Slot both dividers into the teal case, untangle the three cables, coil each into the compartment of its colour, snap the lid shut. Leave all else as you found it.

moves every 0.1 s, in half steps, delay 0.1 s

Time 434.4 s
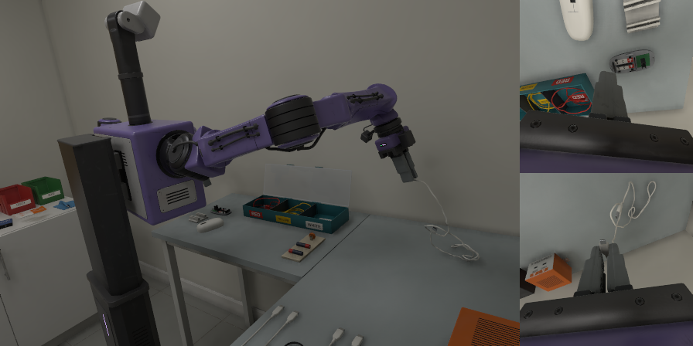C515 R590572475531594485574486566010e512520424 L434603609521598501461508592000e341534622

R473346534501488504500
R468348541501488504500
R463354544501488504500
R467372539500490503500
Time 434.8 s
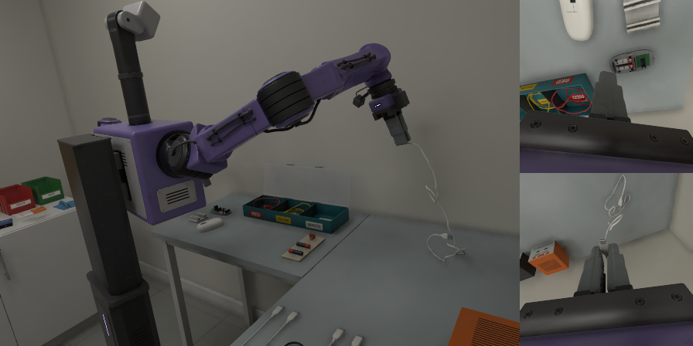C515 R586548479530595488570487570010e510510429 L434603609521598501461508592000e341534622

R471396531500492503500
R481432521
hold
hold
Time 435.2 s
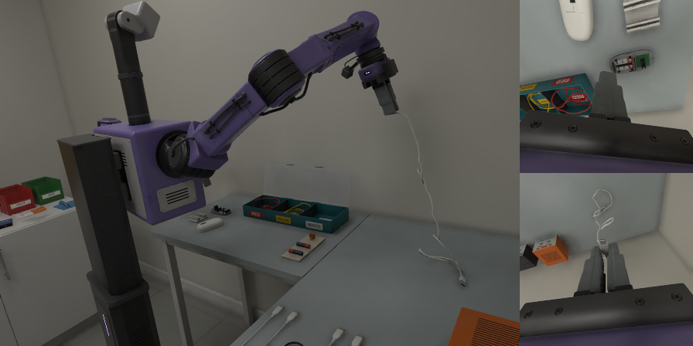C515 R581530485529595489567488574010e507500435 L434603610522598501461508592000e341534622

hold
hold
hold
hold
